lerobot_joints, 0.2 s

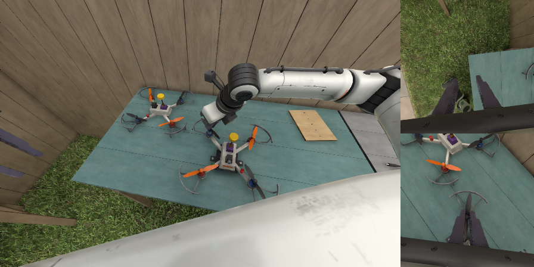R joints 82 46 -87 121 65 -79 57, 464 -133 105, 35 13 -93, 35 -94 1, 11. L joints 82 77 -66 114 95 -106 105, 380 380 199, 0 0 -100, 93 -37 0, 45. Torso joints 351. Base. Camera 142 -17 511, 58 -14 -80, -23 -97 0
{"right_j1.pos": 81.5, "right_j2.pos": 46.0, "right_j3.pos": -86.5, "right_j4.pos": 121.5, "right_j5.pos": 65.1, "right_j6.pos": -78.6, "right_j7.pos": 56.6, "right_grip.pos": 9, "left_j1.pos": 82.3, "left_j2.pos": 76.8, "left_j3.pos": -65.5, "left_j4.pos": 113.8, "left_j5.pos": 95.2, "left_j6.pos": -106.2, "left_j7.pos": 105.4, "left_grip.pos": 35, "t1.pos": 351.5, "forward.pos": 0.0, "left.pos": 0.0, "turn_left.pos": 0.0}

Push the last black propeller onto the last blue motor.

{"right_j1.pos": 81.0, "right_j2.pos": 46.0, "right_j3.pos": -86.8, "right_j4.pos": 121.4, "right_j5.pos": 64.5, "right_j6.pos": -78.2, "right_j7.pos": 56.7, "right_grip.pos": 0, "left_j1.pos": 82.3, "left_j2.pos": 76.8, "left_j3.pos": -65.6, "left_j4.pos": 113.8, "left_j5.pos": 95.2, "left_j6.pos": -106.2, "left_j7.pos": 105.4, "left_grip.pos": 35, "t1.pos": 351.5, "forward.pos": 0.0, "left.pos": 0.0, "turn_left.pos": 0.0}
